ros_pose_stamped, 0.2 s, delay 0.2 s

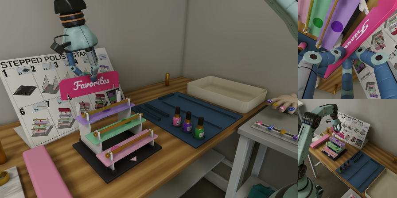R 507 234 228, 3 -19 -98, 98 19 0, 0, tips 0 -11 146, 6 4 144, -6 3 145. Base. Camera -47 385 393, 77 -50 -40, -54 -84 1
pose: {position: {x: 0.5072, y: 0.2337, z: 0.2277}, orientation: {x: 0.632, y: 0.769, z: -0.063, w: 0.073}}
gripper: {position: 0.0003}
thumb: {thumb_x: 0.0000, thumb_y: -0.0107, thumb_z: 0.1460}
index: {index_x: 0.0057, index_y: 0.0042, index_z: 0.1437}
middle: {middle_x: -0.0059, middle_y: 0.0033, middle_z: 0.1451}
base: {forward: 0.0000, left: 0.0000, turn_left: 0.000}

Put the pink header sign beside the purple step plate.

pose: {position: {x: 0.5066, y: 0.2350, z: 0.2235}, orientation: {x: 0.632, y: 0.769, z: -0.062, w: 0.072}}
gripper: {position: 0.0011}
thumb: {thumb_x: 0.0010, thumb_y: 0.0054, thumb_z: 0.1370}
index: {index_x: -0.0073, index_y: -0.0068, index_z: 0.1327}
middle: {middle_x: 0.0030, middle_y: -0.0098, middle_z: 0.1371}
